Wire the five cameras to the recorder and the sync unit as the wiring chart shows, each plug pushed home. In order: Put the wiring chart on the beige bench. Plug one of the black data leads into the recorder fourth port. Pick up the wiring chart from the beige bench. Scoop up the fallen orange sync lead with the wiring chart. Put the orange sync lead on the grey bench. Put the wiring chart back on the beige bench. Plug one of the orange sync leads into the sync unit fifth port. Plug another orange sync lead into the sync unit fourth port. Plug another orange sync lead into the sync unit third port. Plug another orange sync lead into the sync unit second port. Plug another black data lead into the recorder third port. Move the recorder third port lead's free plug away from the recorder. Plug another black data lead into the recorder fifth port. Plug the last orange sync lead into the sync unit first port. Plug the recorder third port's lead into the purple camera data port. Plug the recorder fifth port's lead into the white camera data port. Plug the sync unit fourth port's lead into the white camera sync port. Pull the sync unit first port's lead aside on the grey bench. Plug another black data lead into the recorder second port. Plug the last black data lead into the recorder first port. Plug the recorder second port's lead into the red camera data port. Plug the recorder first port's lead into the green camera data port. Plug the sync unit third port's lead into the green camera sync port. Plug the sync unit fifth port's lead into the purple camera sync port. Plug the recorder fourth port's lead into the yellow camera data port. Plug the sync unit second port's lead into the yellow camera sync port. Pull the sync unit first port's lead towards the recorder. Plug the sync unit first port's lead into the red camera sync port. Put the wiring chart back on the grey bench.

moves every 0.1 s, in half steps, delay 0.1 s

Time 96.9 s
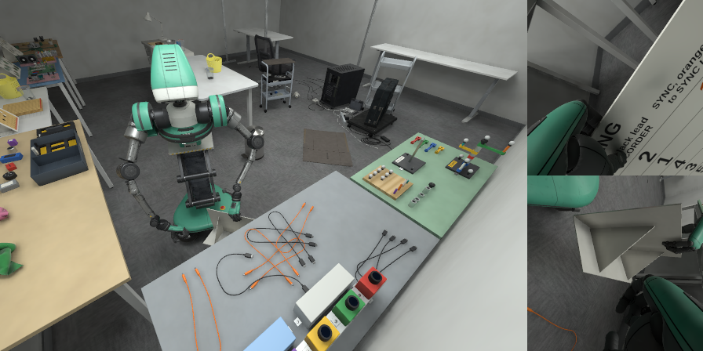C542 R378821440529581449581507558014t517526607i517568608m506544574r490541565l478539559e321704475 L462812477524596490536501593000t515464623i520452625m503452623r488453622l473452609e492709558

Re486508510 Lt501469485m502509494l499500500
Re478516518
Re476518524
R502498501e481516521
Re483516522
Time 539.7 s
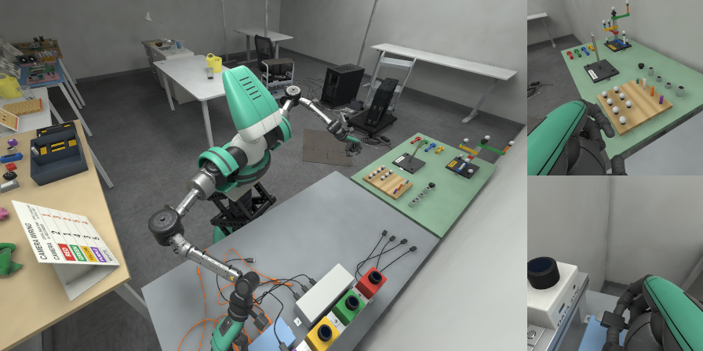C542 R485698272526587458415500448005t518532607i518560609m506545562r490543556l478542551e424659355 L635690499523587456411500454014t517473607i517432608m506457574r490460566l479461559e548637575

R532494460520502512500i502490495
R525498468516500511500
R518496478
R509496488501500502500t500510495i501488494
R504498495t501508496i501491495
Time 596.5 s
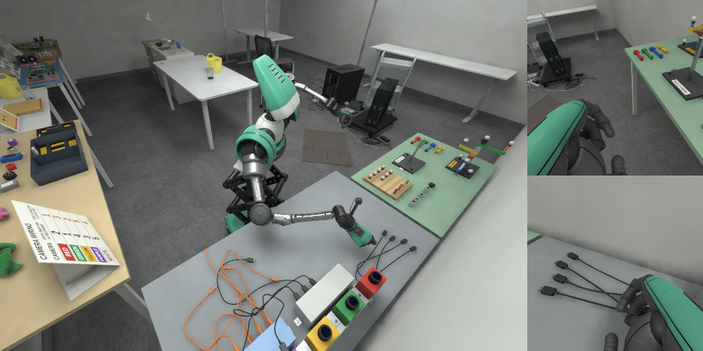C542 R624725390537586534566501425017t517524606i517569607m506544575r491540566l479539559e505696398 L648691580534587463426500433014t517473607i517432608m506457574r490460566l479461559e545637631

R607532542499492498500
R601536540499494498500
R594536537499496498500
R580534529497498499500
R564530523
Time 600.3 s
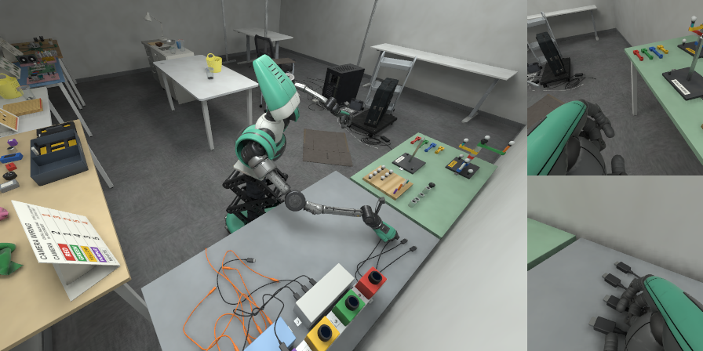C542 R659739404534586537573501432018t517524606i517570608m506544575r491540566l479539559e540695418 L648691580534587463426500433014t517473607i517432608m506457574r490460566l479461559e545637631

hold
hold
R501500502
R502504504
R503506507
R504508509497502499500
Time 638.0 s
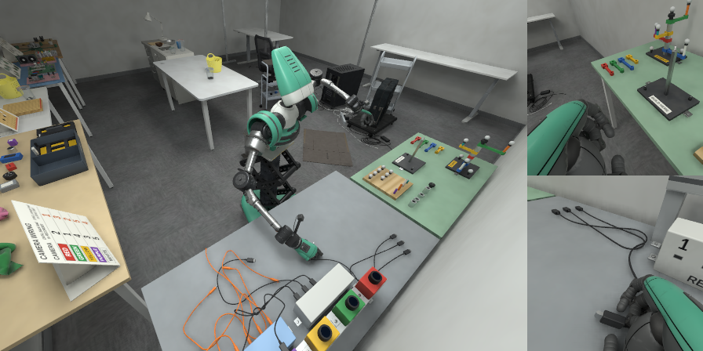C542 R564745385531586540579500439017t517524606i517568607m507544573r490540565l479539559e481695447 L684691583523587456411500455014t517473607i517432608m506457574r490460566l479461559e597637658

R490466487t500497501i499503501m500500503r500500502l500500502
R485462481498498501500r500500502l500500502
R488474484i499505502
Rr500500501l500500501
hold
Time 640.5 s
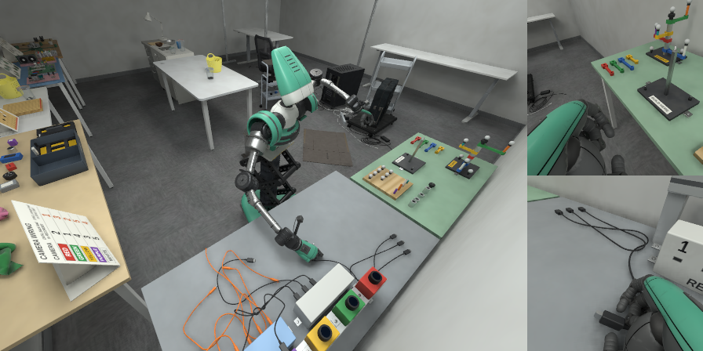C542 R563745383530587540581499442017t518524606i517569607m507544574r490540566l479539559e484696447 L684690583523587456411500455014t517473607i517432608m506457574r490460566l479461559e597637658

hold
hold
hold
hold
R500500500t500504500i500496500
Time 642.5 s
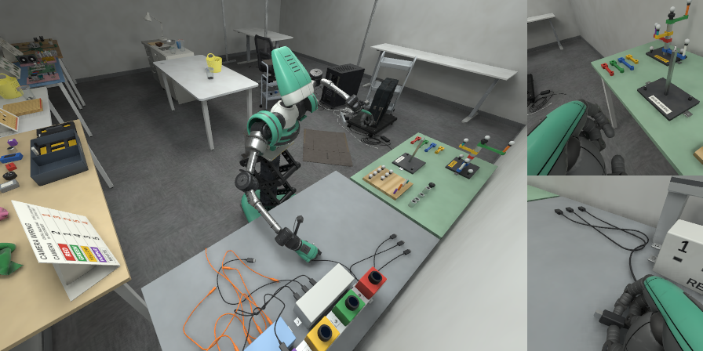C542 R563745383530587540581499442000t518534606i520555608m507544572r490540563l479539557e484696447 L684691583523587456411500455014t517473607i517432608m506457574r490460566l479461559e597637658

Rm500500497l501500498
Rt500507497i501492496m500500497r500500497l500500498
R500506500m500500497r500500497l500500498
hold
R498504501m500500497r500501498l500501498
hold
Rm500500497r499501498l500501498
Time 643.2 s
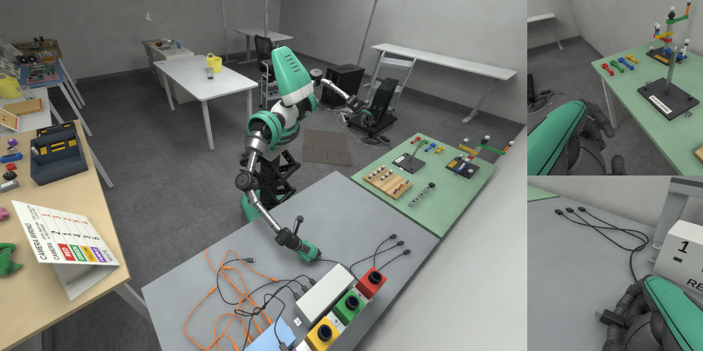C542 R564745383530587540581499442000t518534606i519555608m507544566r491540558l479540553e484696447 L684691583523587456411500455014t517473607i517432608m506457574r490460566l479461559e597637659

hold
hold
R502492503500498500500t501509496i502491495m500501499r500502499l500501499
R507482509501496502500t501510495i502490494
R520474520501490502500
R532474531501484502500i502489494
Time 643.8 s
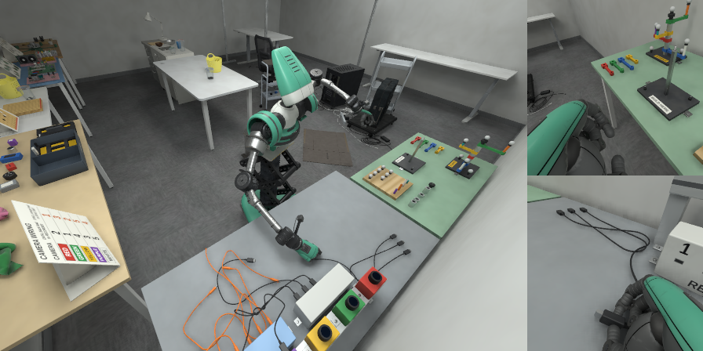C542 R564744384529587541582500443001t518534606i519555608m507545563r490542556l478542551e484695446 L684691583523587456411500455014t517473607i517432608m506457574r490460566l479461559e597637658

R548478541500476500500t501511495
R563484548502472499500
R573490552502470499500
R576492552500470500500
R576494552500472500500
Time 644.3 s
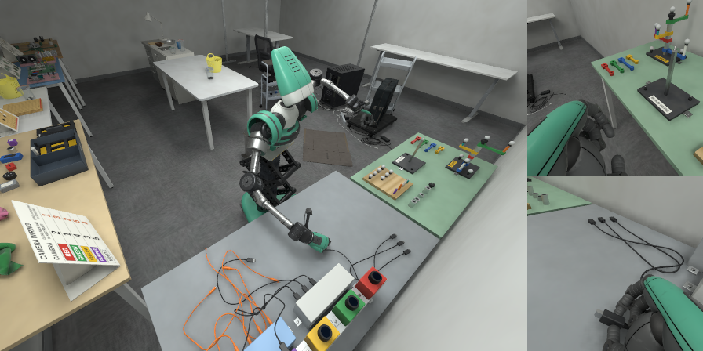C542 R576739395520586546592500460000t518534606i519555608m507545563r490543556l478542551e491696445 L684691583523587456411500455014t517473607i517432608m506457574r490460566l479461559e597637658

R575496551500474500500
R573500552500472500500
R572500553500472500500
R570504554500470500500
R565506554499470498500
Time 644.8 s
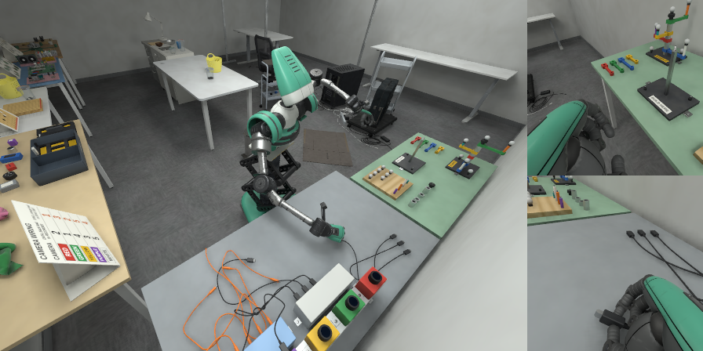C542 R595739408508586550599500483000t518534606i519555608m507545563r490543556l478542551e508696445 L684691583523587456411500455014t517473607i517432608m506457574r490460566l479461559e597637658

R551508549499472498500
R536508543500476500500
R521508537500486500500
R511508530500494500500
R502504516
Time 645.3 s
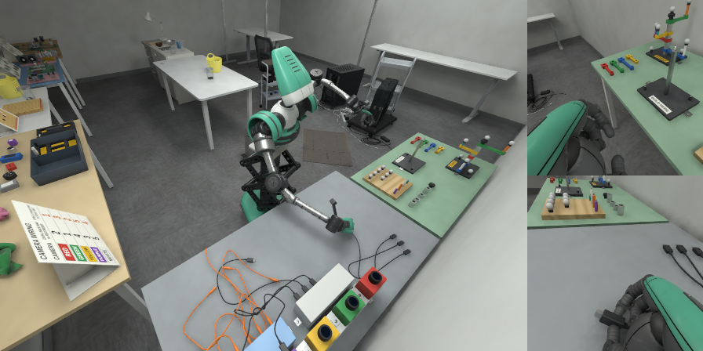C542 R606741420497586550600500505000t518534606i519555608m507545563r490543556l478542551e522695447 L684691583523587456411500455014t517473607i517432608m506457574r490460566l479461559e597637658

hold
R500500500
R500500500
hold
R500502500
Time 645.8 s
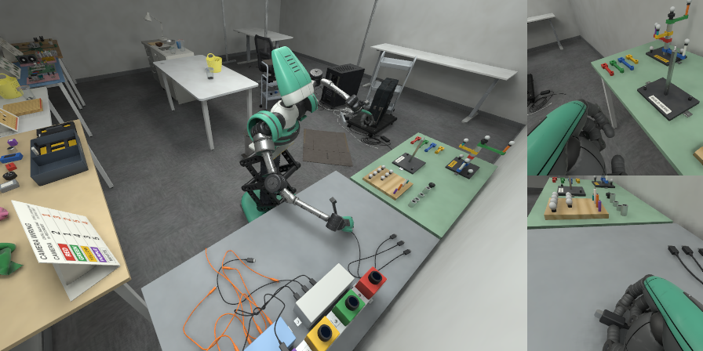C542 R607741422497586550600500505000t518534606i519555608m507545563r490543556l478542551e521697447 L684691583523587456411500455014t517473607i517432608m506457574r490460566l479461559e597637658

R500506500
R500510500
R500512500
R500512500
R500512500
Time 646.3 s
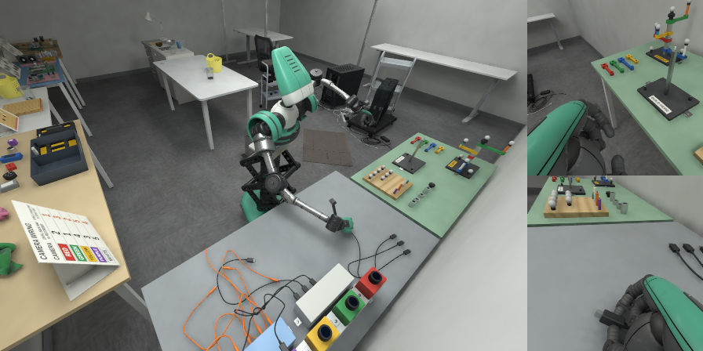C542 R607743422497586550600500505000t518534606i519555608m507545563r490543556l478542551e521697448 L684691583523587456411500455014t517473607i517432608m506457574r490460566l479461559e597637658

R500512500
R500512500
R500512500
R500500500
hold
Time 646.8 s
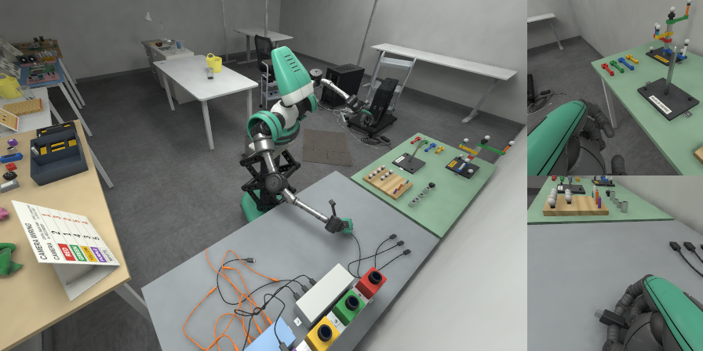C542 R607745422498586550600499505000t518534606i519554608m507545563r490543556l478542551e522697448 L684690583523587456411500455014t517473607i517432608m506457574r490460566l479461559e597637658

hold
hold
hold
hold
Rt501509495i502491495m500500501r500500501l500500501
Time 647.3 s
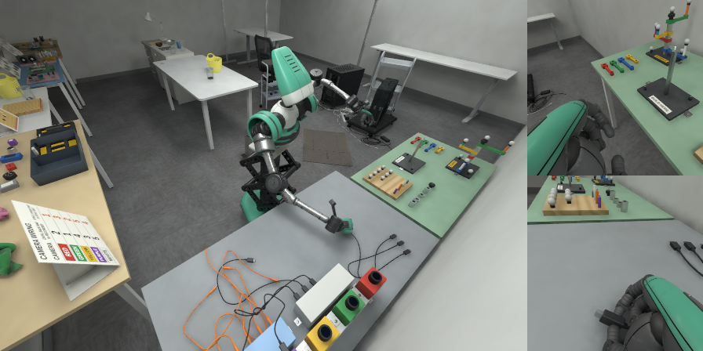C542 R607745422497586550600500505000t518534606i519554608m507545563r490543556l478542551e522697448 L684691583523587456411500455014t517473607i517432608m506457574r490460566l479461559e597637658

Rt500502498i500501498m500499505r500500503l501499503
Rt499494500i498511499m500499509r500498508l501498507
Rt499493499i497514499m499501508r500499506l500498504
R498498501t499489501i497514500m499500506r500499503l500498505
Rt500491502i499508501m500500502r500500502
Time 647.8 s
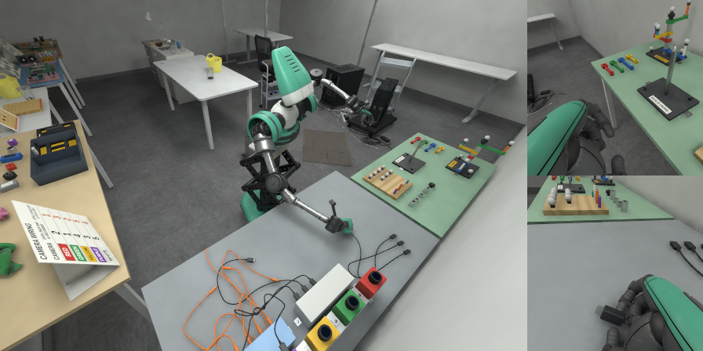C542 R607745422497586550600500505011t517529606i517566607m506544571r490541563l478540556e522697448 L684691583523587456411500455014t517473607i517432608m506457574r490460566l479461559e597637658

Rt500496501i500502501m500500502
Ri500499500m500500502r500500502l501500502
Rr500499502
Rt500504499i500497499m500499499r500499501l500501500
Rm500500497r500500497l500500497
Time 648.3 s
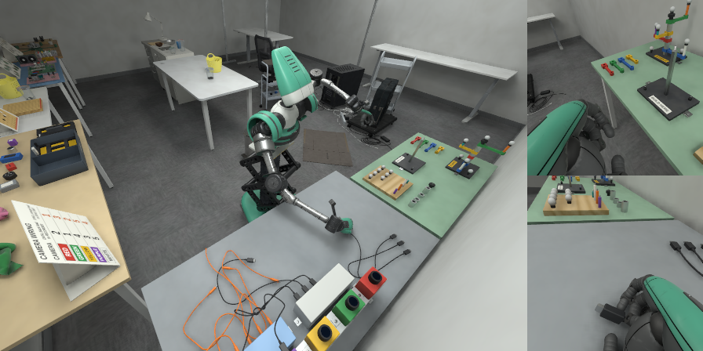C542 R606745422497586550600500505018t517523607i517570607m506544574r490540565l479539560e521697448 L684691583523587456411500455014t517473607i517432608m506457574r490460566l479461559e597637658

Rt500501500i500500501m500500501r500500501l500500501
R500496500m500500502l500500501
R500492500t500498500i500502500m500500502r500500502
R500486500i500501500r500500501
R500478500t500499500
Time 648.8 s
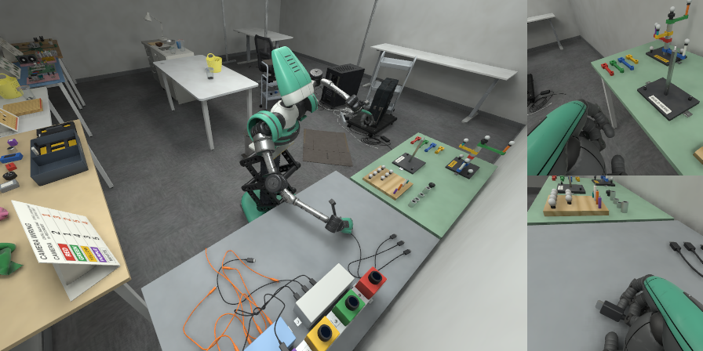C542 R606744422497586550600500505017t517525606i517570608m506544574r490540566l478539560e521697448 L684691583523587456411500455014t517473607i517432608m506457574r490460566l479461559e597637659

R501470492
R500462477
R500464474
R501480484
hold
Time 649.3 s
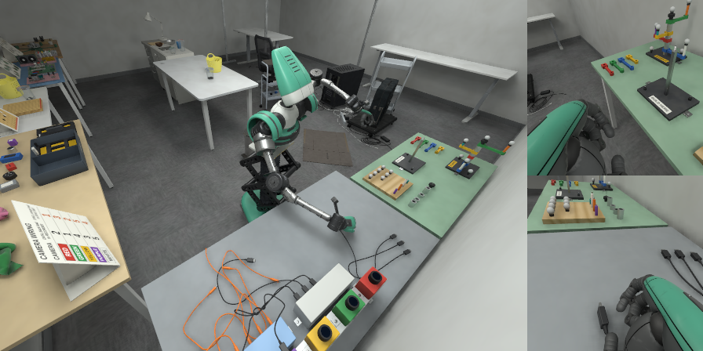C542 R607737418497586550600500505017t517524606i517570608m506544574r490540566l478539560e523694446 L684691583523587456411500455014t517473607i517432608m506457574r490460566l479461559e597637658

hold
hold
R500474500
R500448500
R500418500
R500408500
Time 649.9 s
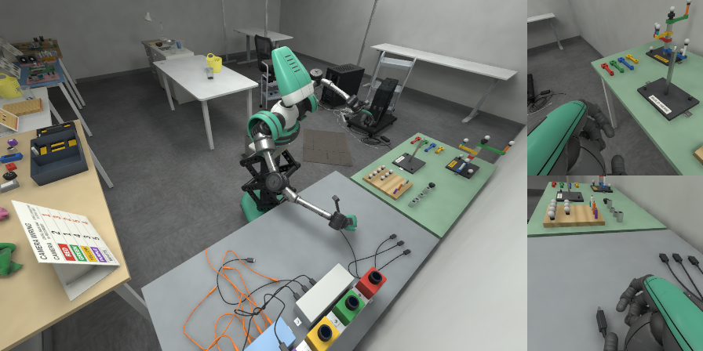C542 R607732418497586550600500505017t517524606i517570608m506544574r490540566l478539560e522693445 L684691583523587456411500455014t517473607i517432608m506457574r490460566l479461559e597637658

R500404500
R500414500
R500430500
R500446500
R500470500
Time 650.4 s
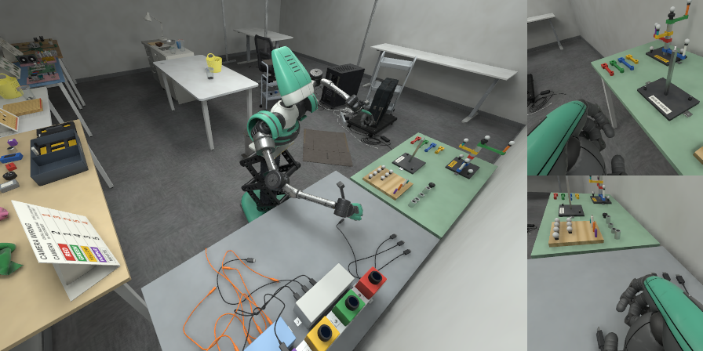C542 R607711418497587550600500505017t517524606i517570608m506544574r490540566l478539560e522687442 L684691583523587456411500455014t517473607i517432608m506457574r490460566l479461559e597637659

hold
hold
B500500501
R500498500 B501504510
B503510527
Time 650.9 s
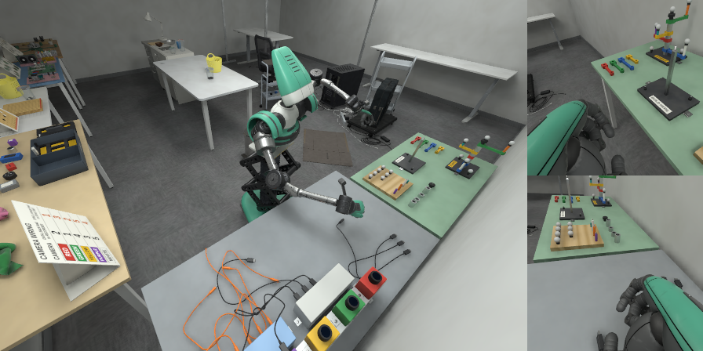C542 R607707418497586550600500505017t517524606i517570608m506544574r490540566l478539560e522686442 L684691583523587456411500454014t517473607i517432608m506457574r490460566l479461559e597637659

B506517546
B507521558
B507523564
B507522562
R496498500 B506519552
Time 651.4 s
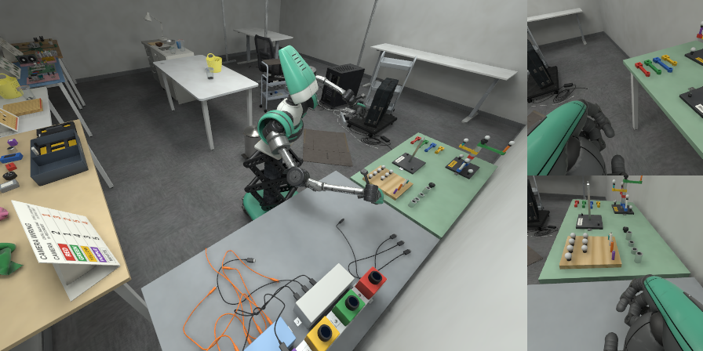C542 R639707440488586549597500523017t517524606i517570608m506544574r490540566l478539560e547686448 L686691616530587460420500440014t517473607i517432608m506457574r490460566l479461559e588637673

B504513536
hold
hold
hold
hold
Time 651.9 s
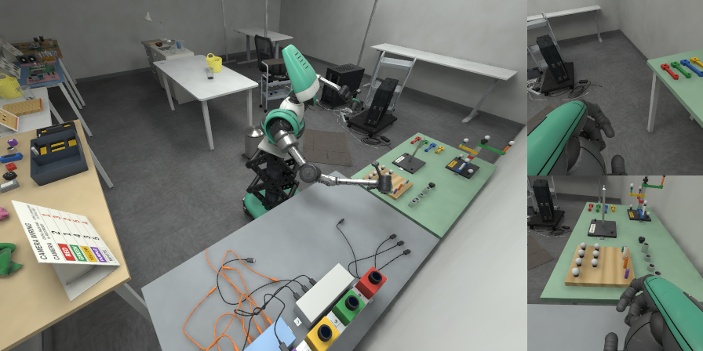C542 R651707453484586548595500531017t517524606i517570608m506544574r490540566l478539560e563686454 L683691632534587463426500433014t517473607i517432608m506457574r490460566l479461559e580637683

hold
hold
hold
hold
hold
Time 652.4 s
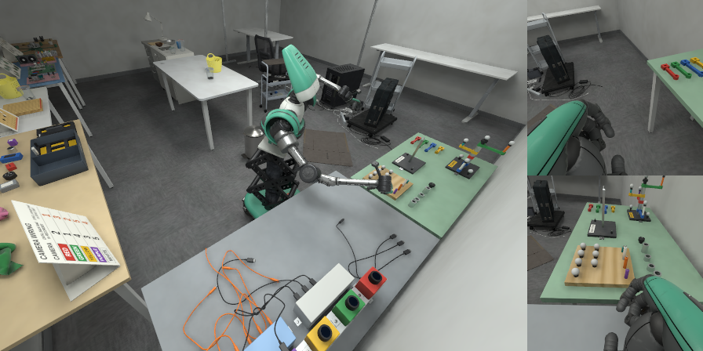C542 R651707453484586548595500531017t517524606i517570608m506544574r490540566l478539560e563686454 L684691632533587463426500433014t517473607i517432608m506457574r490460566l479461559e580637683

R503502497499504503500
R509506490497514508500
R516512480495528513500e498492494
R523518468494542518500e493486490
R530524453492556521500e491482489
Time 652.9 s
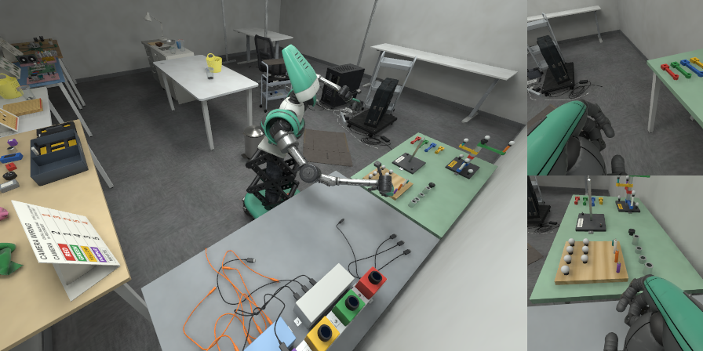C542 R653709450485586548598507519017t517524606i517570608m506544574r490540566l478539560e563685454 L684691632533587463426500433014t517473607i517432608m506457574r490460566l479461559e580637683

R532530438489568520500e489482485
R535530424487576516500e486480487
R532528411487582510500e484478483
R529520399487584501500e484478483
R522514393488582492500e479478481
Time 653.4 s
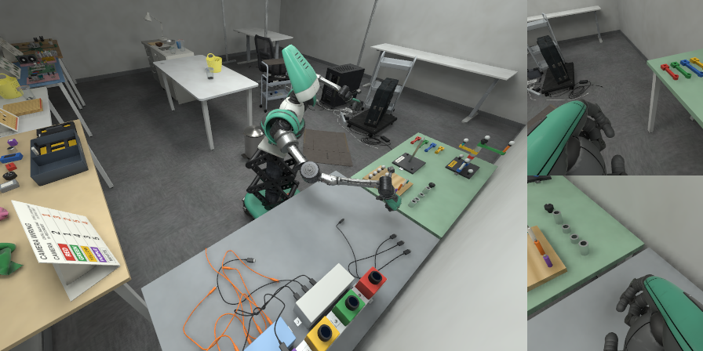C542 R662716432502589545589520458017t517524606i517570608m506544574r490540566l478539560e562680450 L684691632533587463426500433014t517473607i517432608m506457574r490460566l479461559e580637683

R516508393487576486500e480480483
R510502400488566483500e481480486
R506496411491556480500e484484487
R503492425493544479500e485486489
R501490441494532481500e490490491
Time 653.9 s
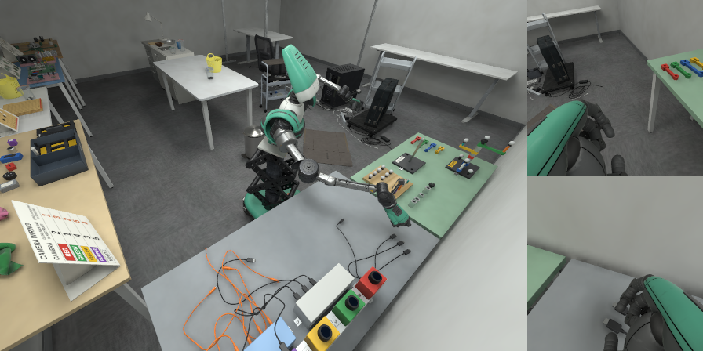C542 R667717407535589528553506415017t517524606i517570608m506544574r490540566l478539560e558675447 L683691632533587463426500433014t517473607i517432608m506457574r490460566l479461559e580637683

R498492460495522487500e491492493
R500494478497512493500e495496498
R499498494498506496500e497498499
hold
hold
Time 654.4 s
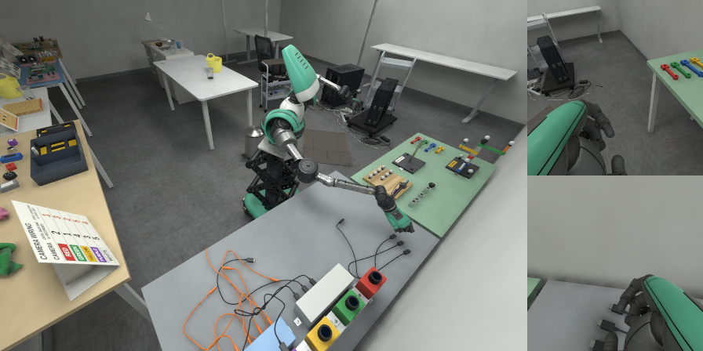C542 R667715400546587520541500409017t517524606i517570608m506544574r490540566l478539560e556673446 L684690632534587463426500433014t517473607i517432608m506457574r490460566l479461559e580637683

hold
R500530500
R500562500500498500500
R500586500
R502586499
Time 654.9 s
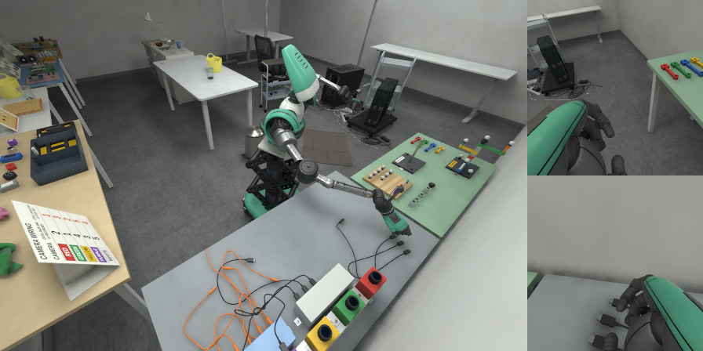C542 R667723400545587521541500409017t517524606i517570608m506544574r490540566l478539560e557675446 L683691632533587463426500433014t517473607i517432608m506457574r490460566l479461559e580637683

R500576500
R500558500
R500532500
hold
hold
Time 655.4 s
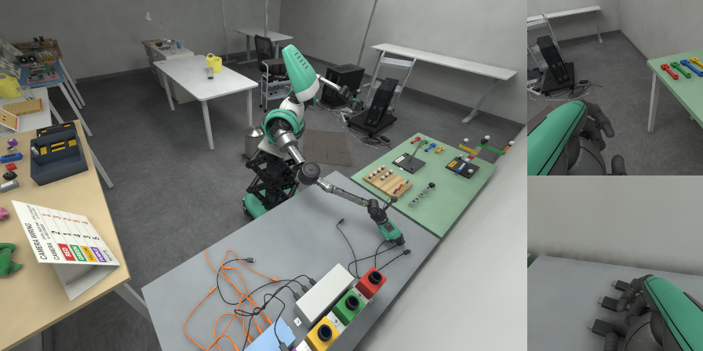C542 R667738400545587521541500409017t517524606i517570608m506544574r490540566l478539560e560681450 L684691632533587463426500433014t517473607i517432608m506457574r490460566l479461559e580637683

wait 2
R500500500
R502502504
R505504507500498500500
R507506510
R508506508
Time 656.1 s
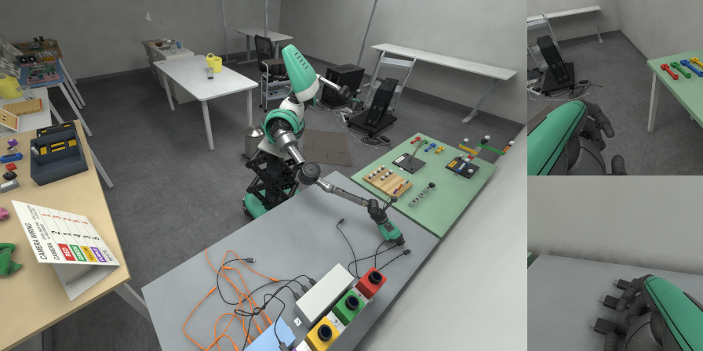C542 R668739400545587521542500409017t517524606i517570608m506544574r490540566l478539560e561682451 L683691632533587463426500433014t517473607i517432608m506457574r490460566l479461559e580637683

R505506507499498498500
R504508505
R502510504
R503512503
R501512502
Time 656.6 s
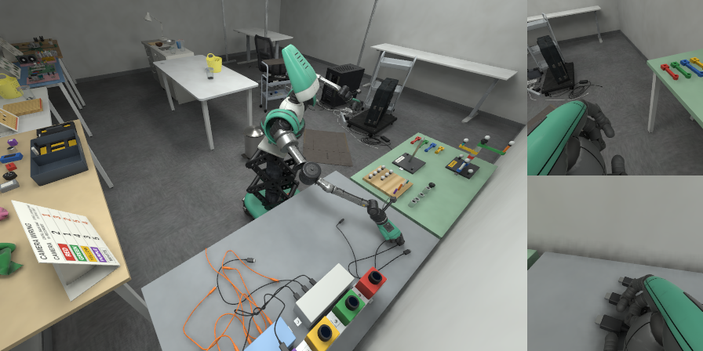C542 R669741402546586521543499410017t517524606i517570608m506544574r490540566l478539560e562683452 L683691632533587463426500433014t517473607i517432608m506457574r490460566l479461559e580637683

R501512502
R499510498
R499512498
R500512500
R500500500
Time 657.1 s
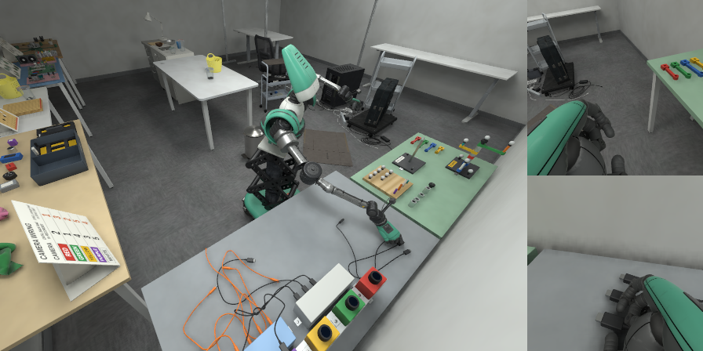C542 R669743402546586521543499410017t517524606i517569608m506544574r490540566l478539560e563683453 L683690632534587463426500433014t517473607i517432608m506457574r490460566l479461559e580637683

hold
R500500500
hold
hold
hold
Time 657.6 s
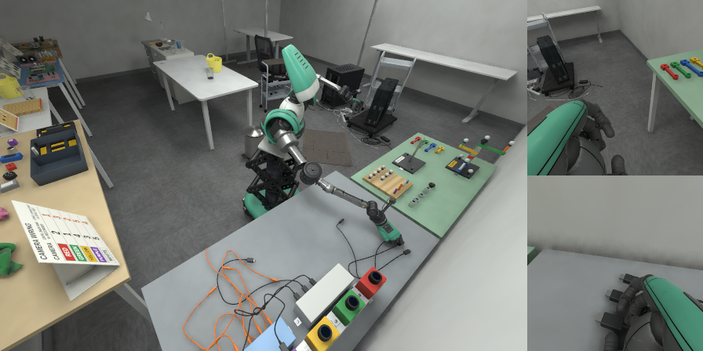C542 R669743402546586521543499410017t517524606i517570608m506544574r490540566l478539560e563683453 L683691632533587463426500433014t517473607i517432608m506457574r490460566l479461559e580637683

hold
R500500504
R498500510
R494500511
R492500512
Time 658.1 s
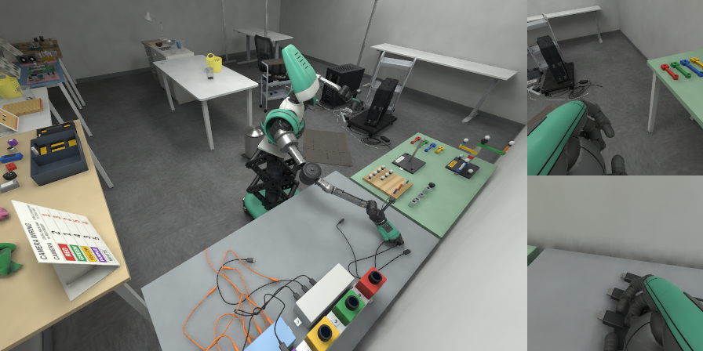C542 R669743403546586521543499410018t517524606i517570608m506544574r490540566l478539560e562684452 L683691632533587463426500433014t517473607i517432608m506457574r490460566l479461559e580637683

R494498511i499499499
R496498510i500499500
R496502506
R499504503
R500506500
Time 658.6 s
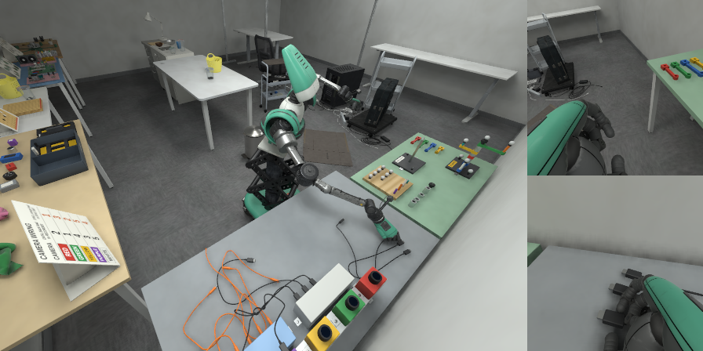C542 R668743405546586521543499410017t517524606i517569608m506544574r490540566l478539560e559684451 L683691632533587463426500433014t517473607i517432608m506457574r490460566l479461559e580637683

R500506500
R500506500
R500506500
hold
hold
